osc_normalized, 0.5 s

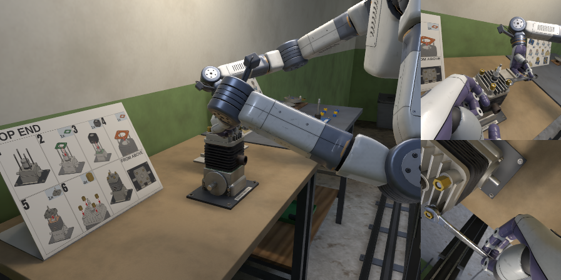R 435 -116 204, -95 30 -6, 9 9 -99, 0, tips 15 39 124, 23 55 125, 6 54 125, -10 43 56, -22 42 51. L 411 161 251, -41 -71 -57, -86 50 0, 17, tips 17 -24 107, 17 -70 108, 6 -44 74, -10 -40 66, -22 -39 60. Base. Camera 269 975 469, 26 -92 -29, -96 -28 0

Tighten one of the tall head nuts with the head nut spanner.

[-0.161, 0.064, 0.000, -0.007, 0.001, -0.390, 1.00, 0.000, 0.000, 0.000, 0.000, 0.000, 0.000, 0.000, 0.000, 0.000, 0.000, 0.000, 0.000, 0.000, 0.000, 0.000, 0.000, 0.000, 0.000, 0.000, 0.000, 0.000, 0.64, 0.000, 0.000, 0.000, 0.000, 0.000, 0.000, 0.000, 0.000, 0.000, 0.000, 0.000, 0.000, 0.000, 0.000, 0.000, 0.000, 0.000, 0.000]
